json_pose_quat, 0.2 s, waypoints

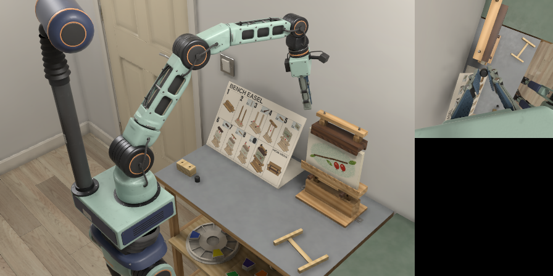R 630 -195 419, 12 -18 -98, -82 -57 0, 21. Base. Camera -600 -1084 1350, 53 61 -58, 74 -68 -4
{"arm": {"position": [0.630, -0.195, 0.419], "rotation": [0.051, 0.881, -0.461, 0.095], "gripper": 0.021}, "base": [0.000, 0.000, 0.000]}

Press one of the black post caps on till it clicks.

{"arm": {"position": [0.645, -0.216, 0.423], "rotation": [0.046, 0.894, -0.434, 0.100], "gripper": 0.000}}
